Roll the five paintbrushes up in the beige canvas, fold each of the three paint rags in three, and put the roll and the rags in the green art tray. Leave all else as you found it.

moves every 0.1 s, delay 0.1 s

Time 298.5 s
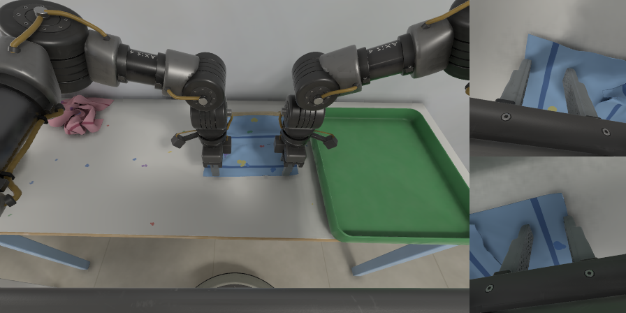C555 R535638335500600500498500400040e586535324 L485638334500600500501500600041e431544327 E500555

L500499500
hold
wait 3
R500501500 L500500499500500500503
hold
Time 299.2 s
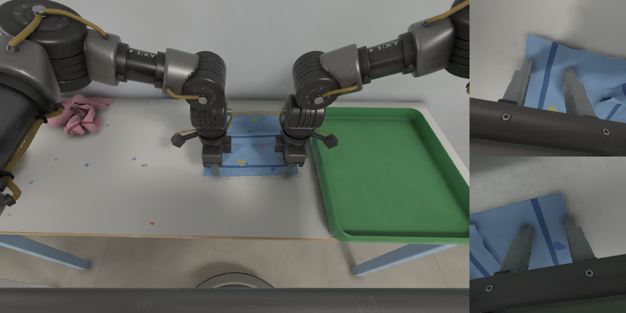C555 R535638335500600500498500400040e585535324 L485638334500600500501500600038e430544327 E500555

R500502500 L500500500
L500500500500500500497
L500500500
R500501500 L500500500500500500496
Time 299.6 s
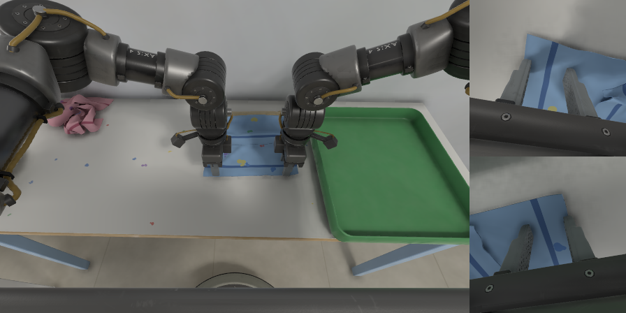C555 R535639335500600500498500400040e585536324 L485638334500600500501500600038e431544327 E500555

hold
L500500500500500500503
hold
hold
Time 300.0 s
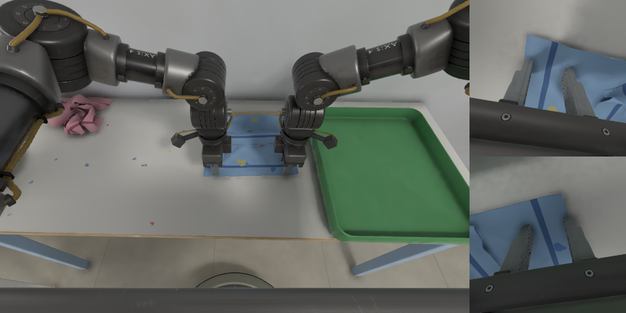C555 R535639335500600500498500400040e585536324 L485638334500600500501500600040e431544327 E500555

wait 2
R500502500 L500490501
L500482504501500500495
L501482518505500500500
L502491533509500500500e506488499
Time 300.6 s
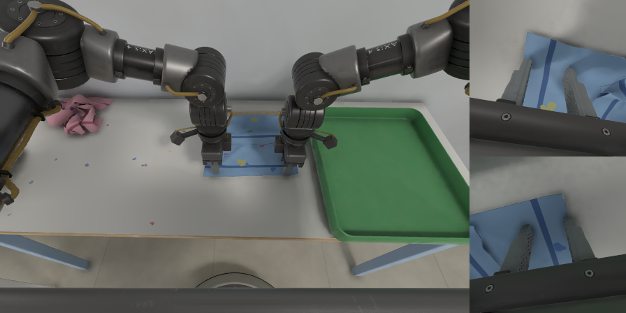C555 R535639335500600500498500400040e585536324 L485634335500600501501499600040e430541327 E500555

L503497543511500500500
L503498544512500500500
L503497544513500500500
L502498540512500500495
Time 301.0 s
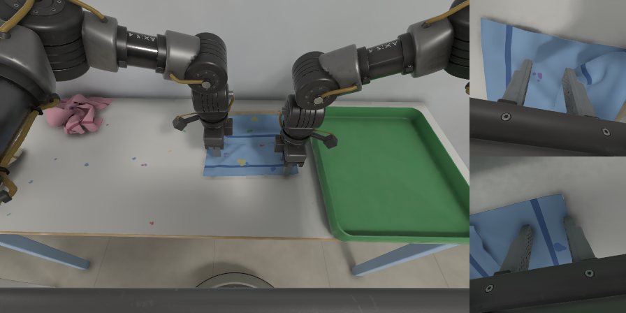C555 R535638335500600500498500400040e585535324 L486632351500599515501485599035e433538326 E500555

L501501527508500500500
L501506511504500500495
L501509502
L500509500
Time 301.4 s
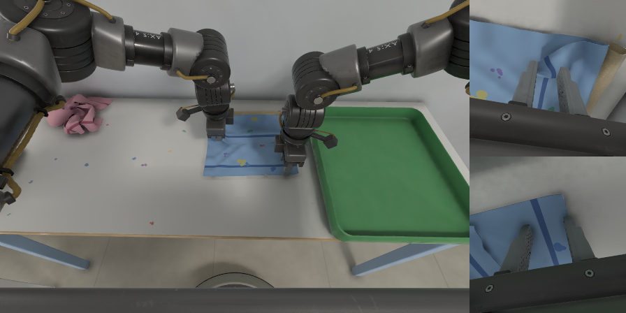C555 R535638335500600500498500400040e585535324 L487633360500597524501476597025e435540327 E500555

L500509500
L500509500500500500497
hold
hold
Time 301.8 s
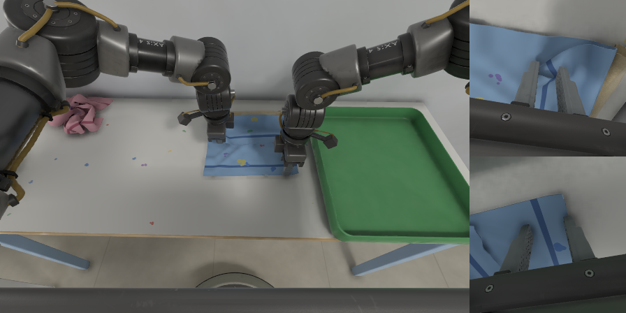C555 R535638335500600500498500400040e585535324 L487636360500597524501476597022e435542327 E500555

L500500500
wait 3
L500501500
hold
hold
L500501500
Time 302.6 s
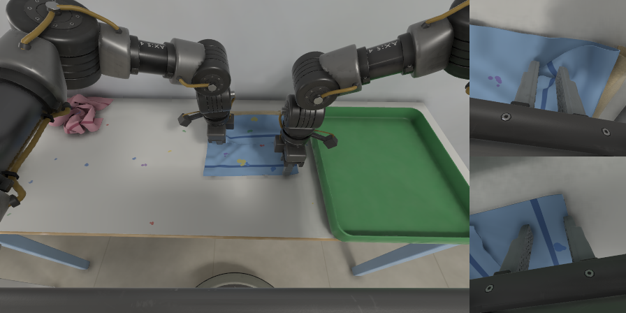C555 R535638335500600500498500400040e585535324 L487637360500597524501476597022e435542327 E500555

hold
L499501501
L496501501
L494501501
L493501501
L493501501
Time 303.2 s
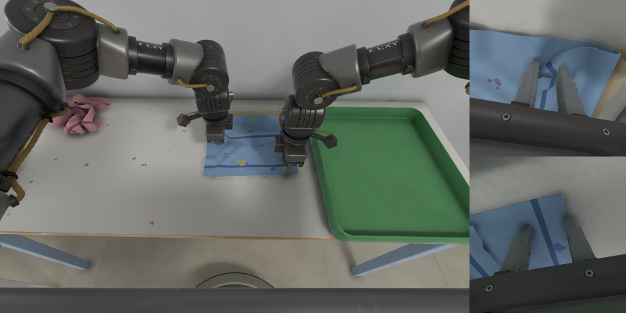C555 R535638335500600500498500400040e585535324 L485637360500597524501476597022e433543327 E500555

L493501501
L493501501
L493501501
L493501501
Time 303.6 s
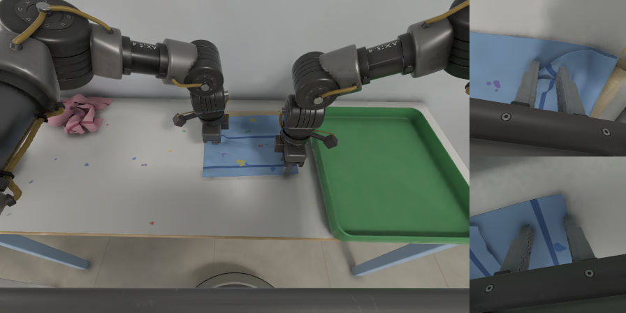C555 R535638335500600500498500400040e585535324 L483637361500597524501476597022e431543327 E500555

L493501501
L493501501
L493501501
L493501501
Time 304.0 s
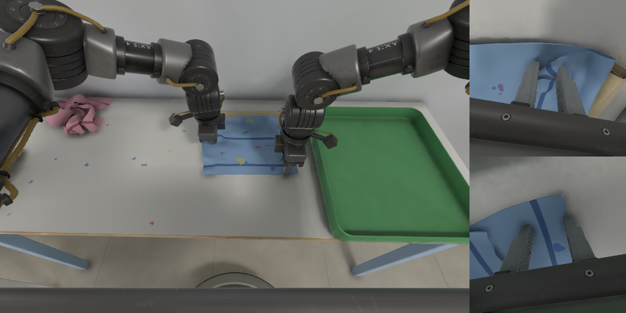C555 R535638335500600500498500400040e585535324 L480637361500597524501476597022e429543327 E500555

L493501502
L493501502
L492501501
L493501501500500500500
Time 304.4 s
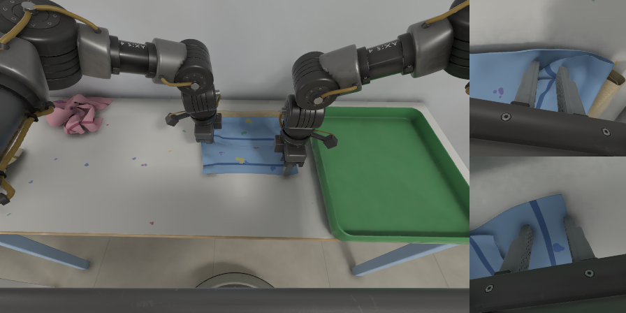C555 R535638335500600500498500400040e585535324 L478637361500597524501476597022e426542326 E500555

hold
hold
hold
hold
L500495498
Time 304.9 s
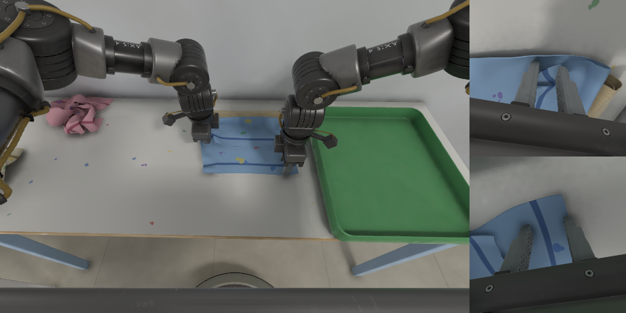C555 R535638335500600500498500400040e585535324 L476637361500597524501476597022e425542326 E500555

L500489496
L500484494
L501485491499500500507
L506491480495500500500
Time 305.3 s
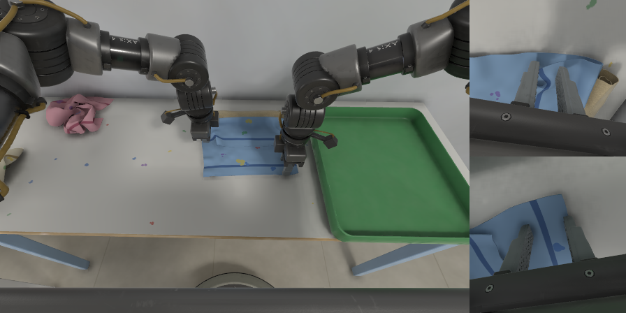C555 R535638335500600500498500400040e585535324 L476634360500597524501476597022e424540326 E500555

L512497468491500500512
L515502459489501500500e511499501
L515503458488501501506
L515503458488500501500e514498501
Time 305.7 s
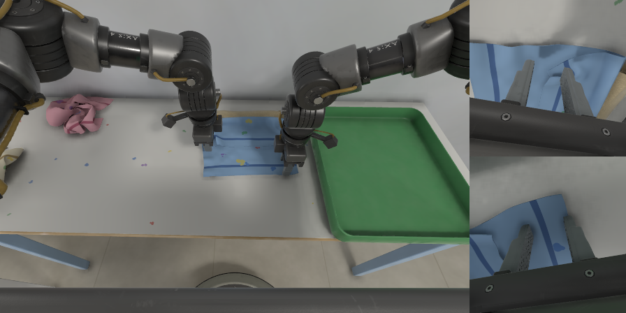C555 R535639335500600500498500400040e585536324 L481632347500599514502486599040e427539326 E500555

L514503461488500500500e516495500
L510501474492500500500e510494500
L504500489e504497500
Le501499500
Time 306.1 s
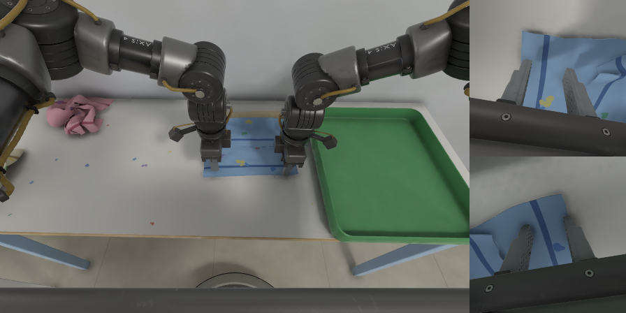C555 R535639335500600500498500400040e585536324 L485633335500600501502499600040e431538326 E500555

hold
hold
L500500504500508500500
L500499508500515500500
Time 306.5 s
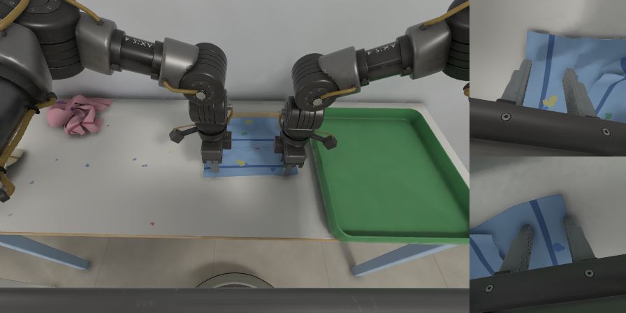C555 R535639335500600500498500400040e585536324 L485633334500600501502499600040e431537326 E500555

L500499511500519500500
L500499512500520500500
L500499511500520500500
L500499511500520500497
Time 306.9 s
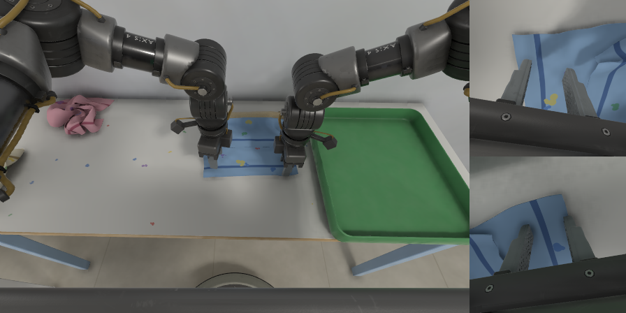C555 R535639335500600500498500400040e585536324 L485633338500600500528500596040e432536326 E500555

L500499511500519500497
L500499511500519500500
L500499511500519500500
L500499511500520500500e506494499
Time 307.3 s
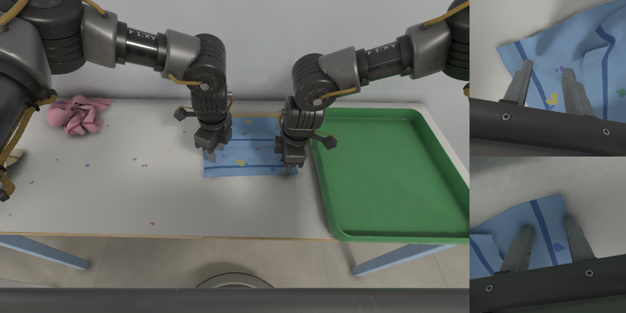C555 R535639335500600500498500400040e585536324 L485633343500600500552500586037e434534326 E500555

L500499511500520500500e506493499
L500499512500520500500e506494499
L500499511500519500500e506495499
L500500511500519500500e506496499
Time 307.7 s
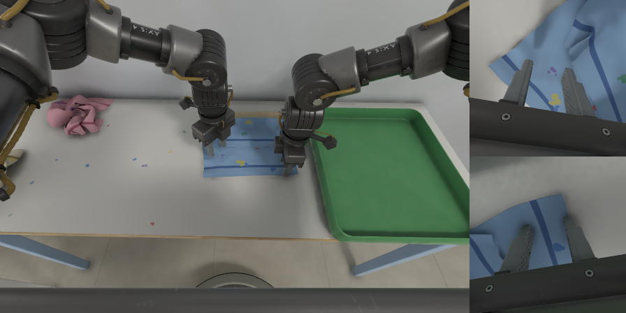C555 R535639335500600500498500400040e585536324 L485632347500600500573500569037e436532326 E500555

L500499511500519500500e506496499
L500499511500519500500e506496499
L500499511500520500500e506496499
L500499511500520500500e506496499
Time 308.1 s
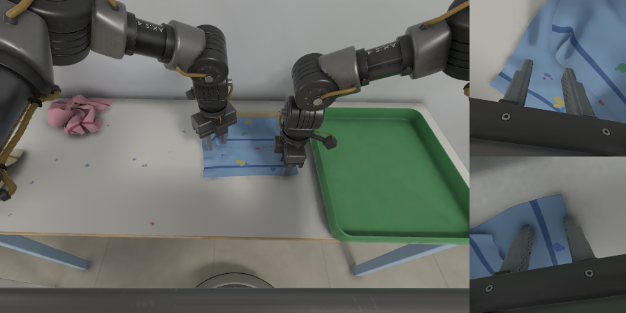C555 R535639335500600500498500400040e585536324 L485632351500600500588500548037e439530325 E500555

L500499511500520500500e506497499
L500499511501519500500e506497499
L500499511500519500500e506498499
L500500510500518500500e504499499
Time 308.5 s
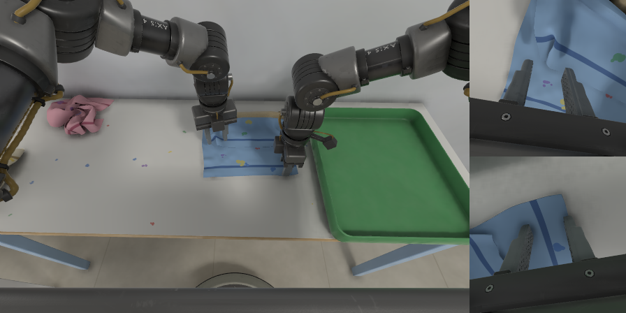C555 R535639335500600500498500400040e585536324 L485632355500600500597500522037e441530325 E500555

L500504507500512500500e501506501
L500508503e499511502
L500511501e499511502
L500512499
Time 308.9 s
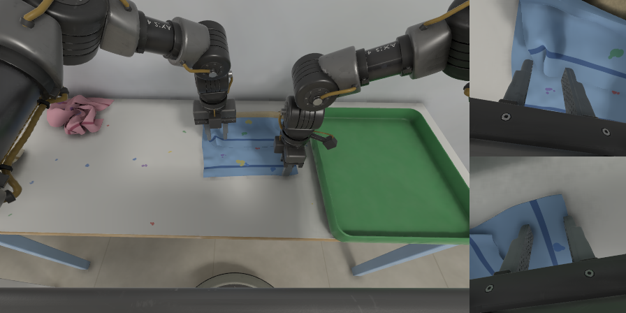C555 R535639335500600500498500400040e585536324 L485633358500600500600500508037e442533325 E500555

L500512500
L500511500
L500508500
hold
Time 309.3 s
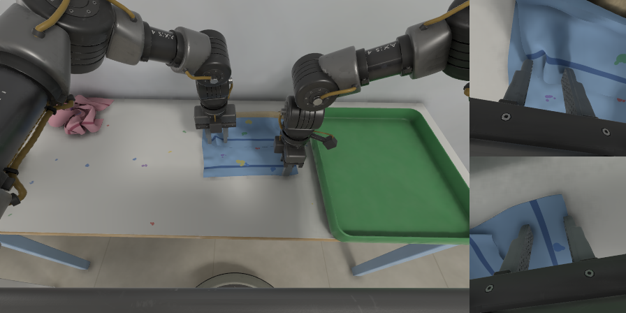C555 R535639335500600500498500400040e585536324 L485638357500600500600500509037e442536326 E500555

hold
L500499500500500500497
hold
hold
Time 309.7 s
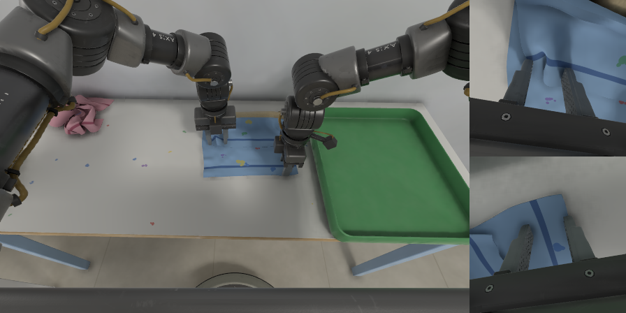C555 R535639335500600500498500400040e585536324 L485638357500600500600500509036e442536326 E500555

L500500500500500500497
L500500500500500500497
L500500501500500500497
L500500501500500500497
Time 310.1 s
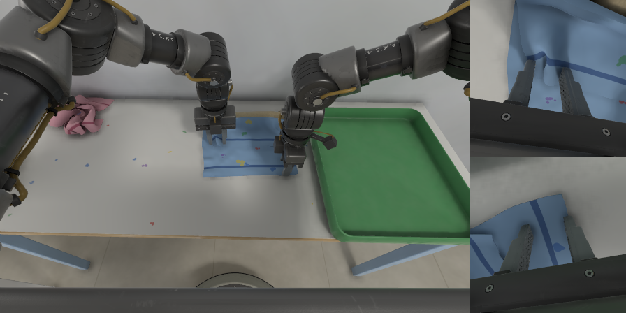C555 R535639335500600500498500400040e585536324 L485638357500600500600500509030e442536326 E500555

L501501500500500500497
L501501500500500500497
L500500500500500500497
L500500500500500500497
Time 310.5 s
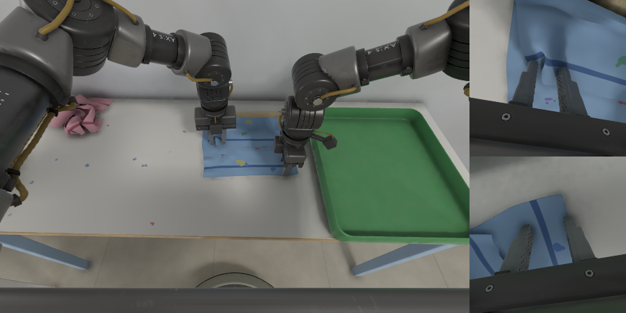C555 R535639335500600500498500400040e585536324 L485638358500600500600500509024e442536326 E500555

L500500500500500500497
L500500500500500500497
L500500500500500500497
L500500500500500500497
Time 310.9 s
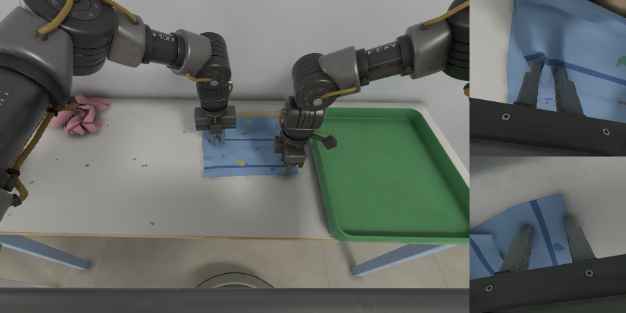C555 R535639335500600500498500400040e585536324 L485638357500600500600500509018e442536326 E500555

L500500500500500500497
L500500500500500500497
hold
hold
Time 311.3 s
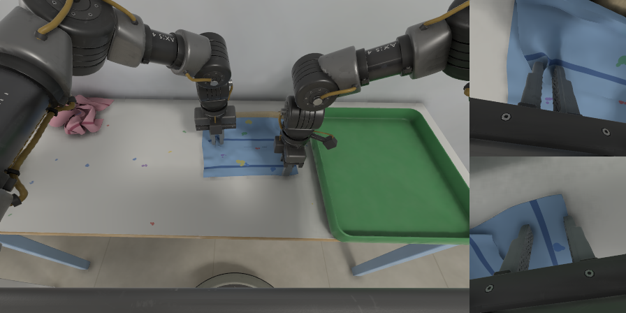C555 R535639335500600500498500400040e585536324 L485638357500600500600500509013e442536326 E500555

L500500501500500500497
hold
L500500500500500500497
hold
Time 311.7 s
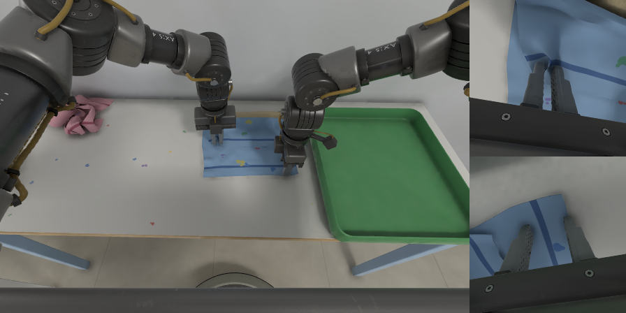C555 R535639335500600500498500400040e585536324 L485638358500600500600500509005e442536326 E500555

L500500500500500500503
hold
L500500500500500500497
L500500500500500500497
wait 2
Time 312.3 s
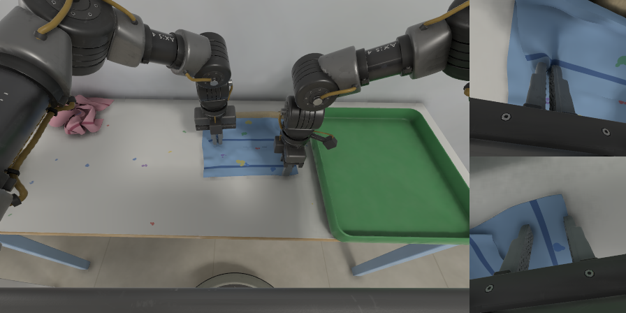C555 R535639335500600500498500400040e585536324 L485638357500600500600500509002e442536326 E500555

hold
hold
hold
L500500500500500500507
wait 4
L499497501
L497494501
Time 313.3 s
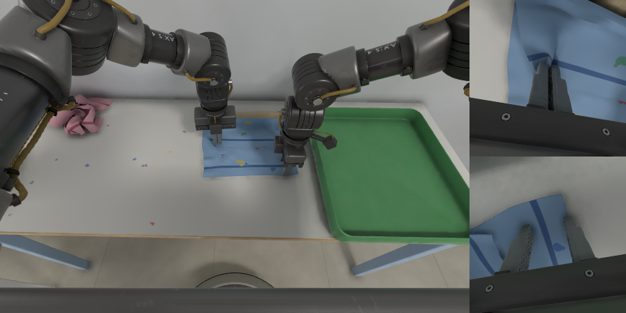C555 R535639335500600500498500400040e585536324 L485638357500600500600500509002e442535326 E500555

L496492501
L496492501
L496492501
L496491501
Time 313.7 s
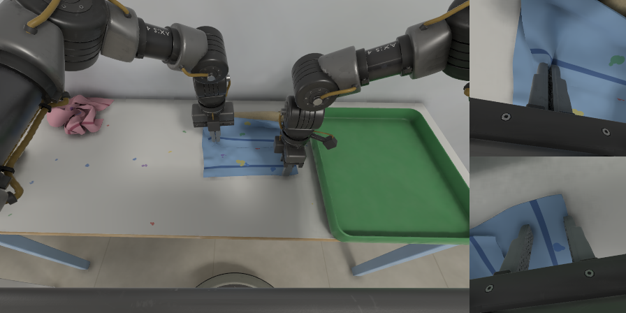C555 R535639335500600500498500400040e585536324 L483634358500600500600500509002e440533326 E500555

L496491501
L497492501
L498495501
hold
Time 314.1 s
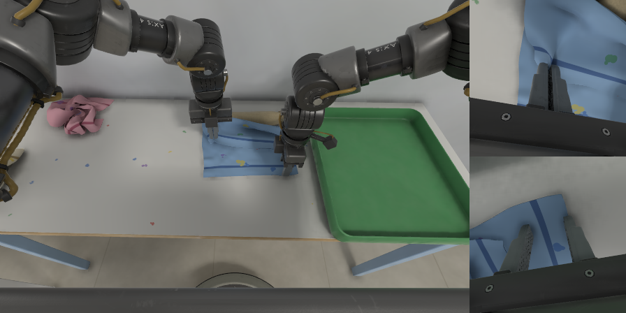C555 R535639335500600500498500400040e585536324 L482631358500600500600500509002e439531325 E500555

hold
hold
L496501501500500500525
L492502501500500500540
L489502502500500500540
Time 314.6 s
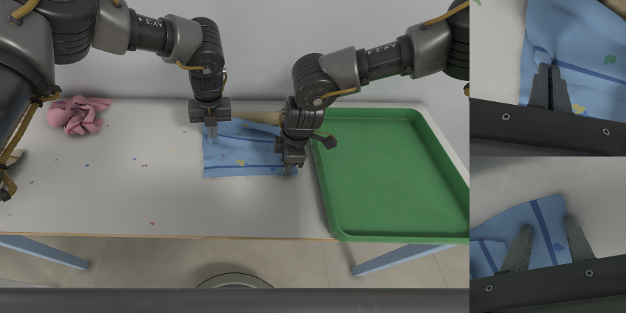C555 R535639335500600500498500400040e585536324 L481631358500600500600500509015e438531325 E500555

L490502501500500500540
L494501501
hold
hold
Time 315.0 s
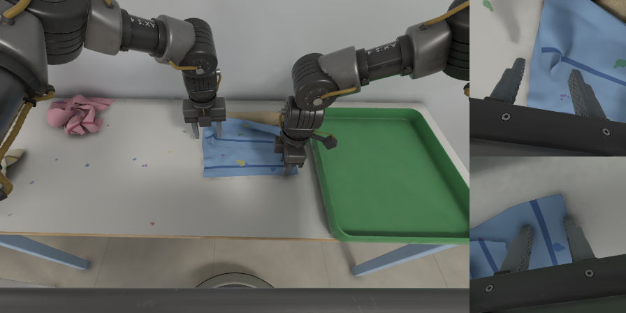C555 R535639335500600500498500400040e585536324 L478632359500600500600500509055e436531325 E500555

L500500499
L499494495
L499488490
L500484487
L501485486499499500497
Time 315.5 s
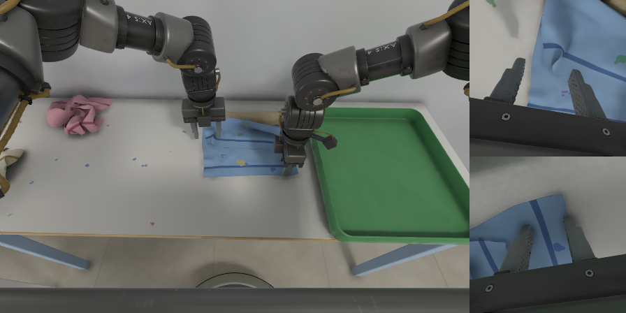C555 R535639335500600500498500400040e585536324 L478629356500600501600500509055e433528325 E500555

L502491488499493500500
L502498490500486500500
L503503491500481500500
L503504491500480500500e499504501
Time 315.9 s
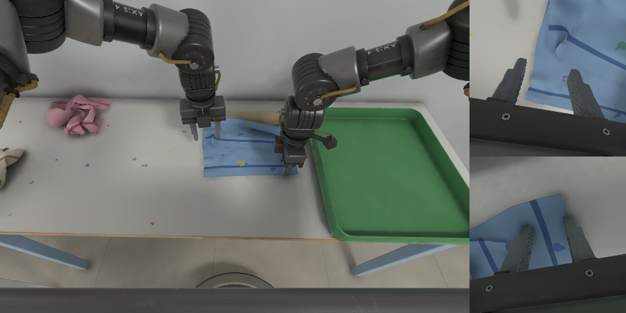C555 R535639335500600500498500400040e585536324 L478626352500600500599500517052e432526324 E500555

L503503491500480500500e499504501
L503503490500481500497e498505501
L503503490500481500500e497505501
L503503491500481500500e498505501
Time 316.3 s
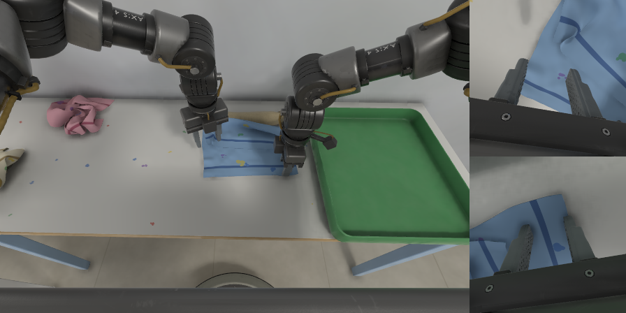C555 R535639335500600500498500400040e585536324 L480627348500600500590500543049e431528325 E500555

L503503491500480500500e498505501
L503503491499480500497
L503503491500480500500
L503503491500481500500
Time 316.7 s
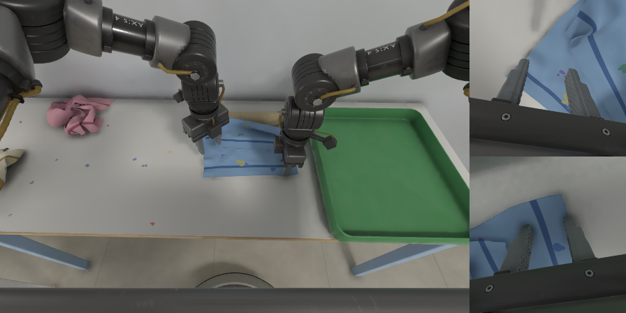C555 R535639335500600500498500400040e585536324 L481629344500600500573500568046e430531325 E500555

L503503490500481500500
L504503491500480500500
L503503491500480500500
L503503491500481500496
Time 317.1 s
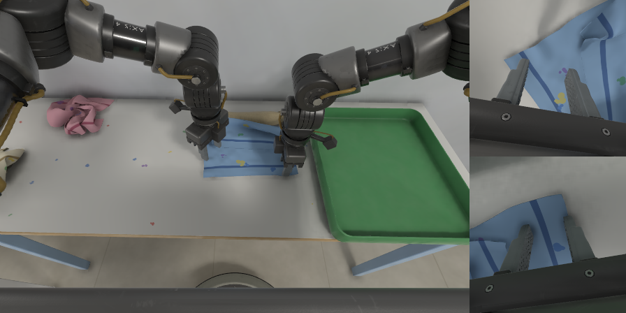C555 R535639335500600500498500400040e585536324 L482630341500600500553500585046e430534326 E500555

L503503491500481500500
L503503490500481500500
L503503490500481500500
L503503491499481500500e502502500
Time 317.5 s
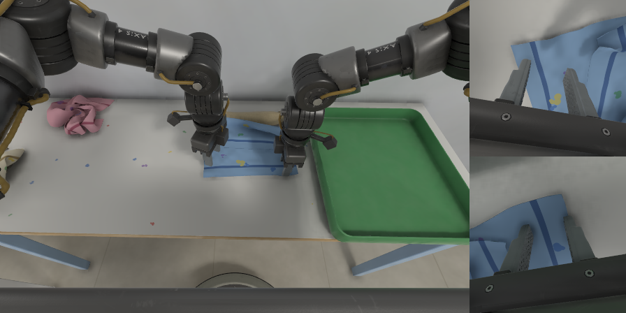C555 R535639335500600500498500400040e585536324 L483631337500600501529499596042e429536326 E500555

L503503491499480500500e502502500
L503503492500481500500e500505501
L502502494500488500497e499505501
hold
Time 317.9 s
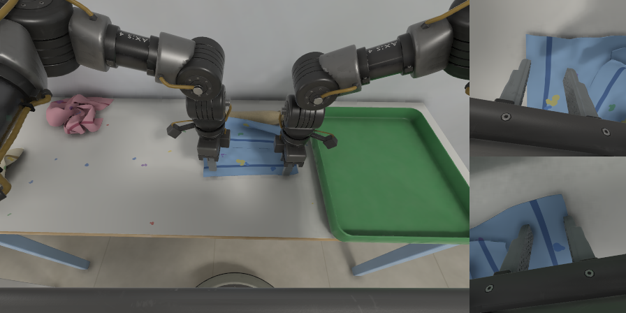C555 R535639335500600500498500400040e585536324 L484632334500600500503500600042e430538326 E500555

hold
L501500501500500500500
hold
L500500500
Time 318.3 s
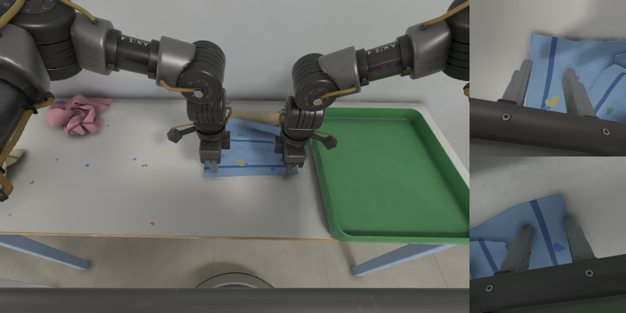C555 R535639335500600500498500400040e585536324 L485632333500600500502500600039e430538326 E500555

hold
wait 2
L500504501
L501508501
L501511501
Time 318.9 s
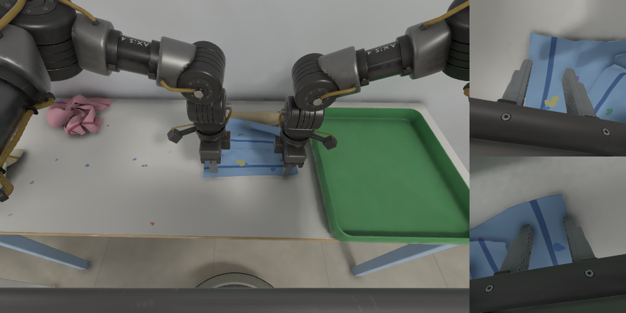C555 R535639335500600500498500400040e585536324 L485634333500600500502500600039e430539326 E500555

L501511501
L501511501
L501511501
hold
